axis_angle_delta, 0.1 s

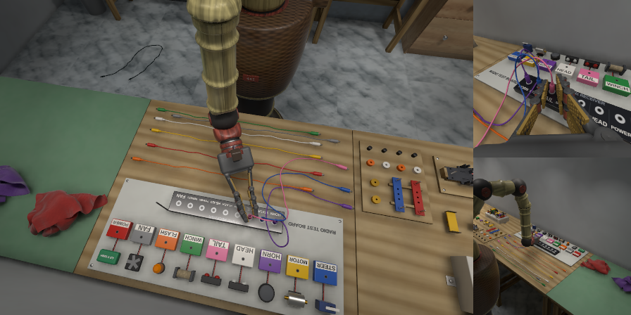R 696 73 61, 81 41 -42, 46 -89 2, 18. Base. Camera 817 70 680, -41 -9 -91, -18 98 -1

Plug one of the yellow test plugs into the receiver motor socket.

position: -0.2 -0.1 0.1; rotation: 0.56 0.83 0.01 0.3; gripper: 2.6
base: 0.0 0.0 0.0
